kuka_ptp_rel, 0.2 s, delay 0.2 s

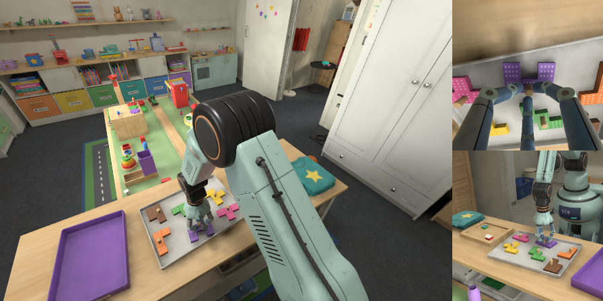R joints -3 36 110 -1 28 -46, 453 28 43, 0 0 -100, 64 77 0, 20, tips 0 -18 147, 16 9 147, -16 9 147. Torso joints 287. Base. Camera 44 164 750, 66 -42 -63, -54 -84 0

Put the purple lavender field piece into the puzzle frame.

GRIP(0.0)
SET_thumb({thumb_x 0.0, thumb_y 2.9, thumb_z 0.0})
SET_index({index_x -1.1, index_y -0.7, index_z -0.1})
SET_middle({middle_x 1.0, middle_y -0.7, middle_z -0.1})
